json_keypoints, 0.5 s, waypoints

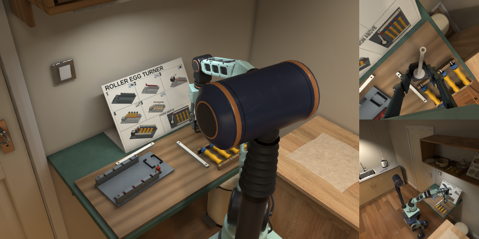R 556 -264 103, 0 0 -100, -40 -92 0, 49. Camera -390 561 1030, 64 -49 -59, -60 -80 1
{"arm": {"points": [555.6, -263.8, 222.6, 569.8, -232.0, 102.7, 542.4, -295.2, 102.5]}}

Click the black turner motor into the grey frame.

{"arm": {"points": [553.2, -203.0, 245.6, 579.0, -187.9, 125.6, 527.7, -218.4, 125.6]}}
